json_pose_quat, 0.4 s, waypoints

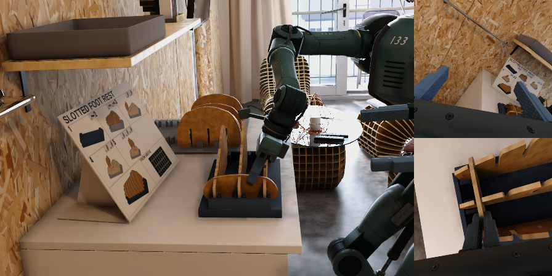R 488 113 86, 43 -8 -90, -19 -98 0, 5. L 353 508 298, 97 -23 -7, -19 -92 35, 110. Base. Camera 646 1229 546, -4 -95 -30, -100 6 -5
{"right": {"position": [0.488, 0.113, 0.086], "rotation": [0.020, 0.970, -0.094, 0.223], "gripper": 0.005}, "left": {"position": [0.353, 0.508, 0.298], "rotation": [0.199, 0.731, 0.049, 0.651], "gripper": 0.110}, "base": [0.000, 0.000, 0.000]}

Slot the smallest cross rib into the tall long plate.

{"right": {"position": [0.488, 0.113, 0.083], "rotation": [0.022, 0.971, -0.090, 0.219], "gripper": 0.018}, "left": {"position": [0.354, 0.508, 0.298]}}
